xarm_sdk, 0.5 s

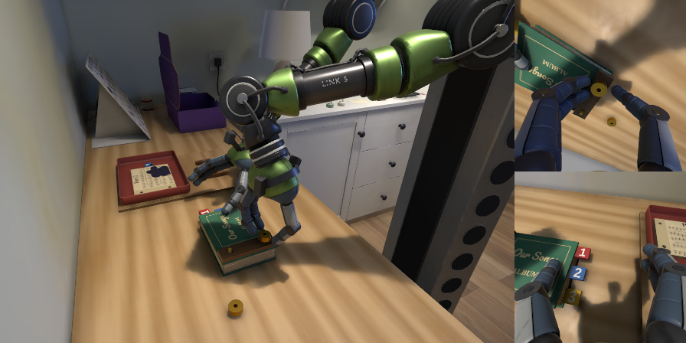R 547 42 52, 74 36 -56, 49 -87 9, 119, tips 0 -69 145, 12 68 147, -12 68 147. L 451 209 65, 6 -6 -100, -66 75 -8, 30, tips 0 25 145, 12 -22 147, -12 -23 146. Base. Camera 543 636 423, -15 -87 -47, -99 16 2
right.set_servo_cartesian([547.3, 41.6, 52.2, 171.1, -55.4, 36.6])
right.set_gripper_position(804)
right.move_thumb(0.0, -68.8, 145.5)
right.move_index(11.5, 67.6, 146.6)
right.move_middle(-11.5, 67.6, 146.6)
left.set_servo_cartesian([450.5, 209.1, 64.8, -175.1, 0.1, -138.7])
left.set_gripper_position(202)
left.move_thumb(0.0, 24.6, 145.0)
left.move_index(11.5, -22.5, 146.5)
left.move_middle(-11.5, -22.6, 146.3)
base.move(0.0, 0.0, 0.0)

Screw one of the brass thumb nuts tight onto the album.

right.set_servo_cartesian([546.6, 39.5, 43.3, 166.5, -54.1, 39.9])
right.set_gripper_position(705)
right.move_thumb(0.0, -62.8, 147.5)
right.move_index(11.5, 67.7, 146.5)
right.move_middle(-11.5, 67.7, 146.5)
left.set_servo_cartesian([450.9, 207.6, 64.8, -175.6, -0.2, -66.2])
left.move_thumb(0.0, 24.8, 144.8)
left.move_index(11.5, -22.3, 146.6)
left.move_middle(-11.5, -22.1, 146.2)
base.move(0.1, -0.1, 0.0)
